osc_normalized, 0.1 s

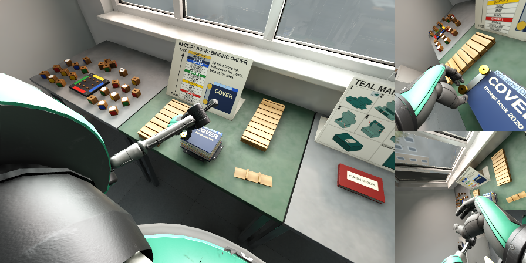R 424 -123 1338, -29 92 26, 70 38 -60, 19, tips 15 30 124, 24 64 125, 6 64 125, -10 40 66, -22 39 59. L 440 347 839, 0 -1 -100, -18 -98 1, 31, tips 15 -24 124, 24 -70 126, 6 -69 125, -10 -40 66, -21 -39 59. Base. Head 32 50. Camera 71 40 1442, 53 34 -78, 53 -85 -1

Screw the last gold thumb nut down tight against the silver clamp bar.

[0.000, 0.000, 0.000, 0.000, 0.000, 0.000, 0.60, 0.000, 0.000, 0.000, 0.000, 0.000, 0.000, 0.000, 0.000, 0.000, 0.000, 0.000, 0.000, 0.000, 0.000, 0.000, 0.001, -0.007, 0.003, -0.001, -0.007, 0.319, 0.36, 0.000, 0.000, 0.000, 0.000, 0.000, 0.000, 0.000, 0.000, 0.000, 0.000, 0.000, 0.000, 0.000, 0.000, 0.000, 0.000, 0.000, 0.000, 0.000, 0.000]
